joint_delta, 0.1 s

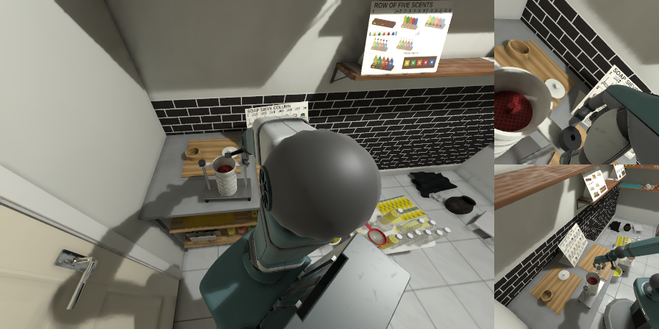R joints 32 -12 142 13 0, 388 -184 1067, 0 0 -100, 85 -52 0, 21, tips 9 22 125, 21 71 125, 6 45 69. Torso joints 649. Base. Head -39 49. Camera 0 123 1598, 51 -42 -75, -63 -77 0

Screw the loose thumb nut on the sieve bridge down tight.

R500500500500500487t487510500i513491500m500500499 B500500500
